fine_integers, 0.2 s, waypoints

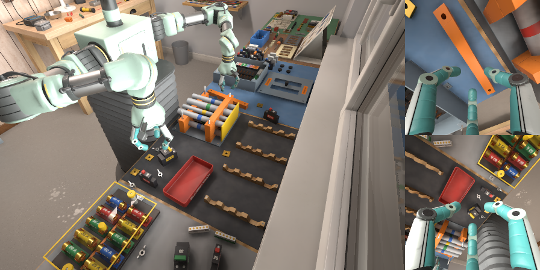R 448 -338 1009, 0 0 -100, -100 -1 0, 50, tips 0 -33 147, 28 17 146, -28 17 147. L 412 293 837, 0 0 -100, -16 -99 0, 51, tips 0 33 147, 29 -17 147, -29 -17 147. Base. Camera 812 -667 1492, -36 61 -70, 88 48 -4
44839,-33758,100936,-22281,22136,58,5023,0,-3339,14700,2832,1717,14620,-2828,1668,14674,41194,29278,83727,-31305,2460,51,5084,0,3336,14670,2916,-1666,14668,-2893,-1653,14674,0,0,0

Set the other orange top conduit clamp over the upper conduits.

44845,-33741,100938,-22281,22136,57,5022,0,-3337,14705,2845,1713,14614,-2794,1680,14596,41224,29395,81908,-31307,2455,55,5094,0,3344,14668,2930,-1664,14662,-2908,-1650,14668,-6,-20,-1
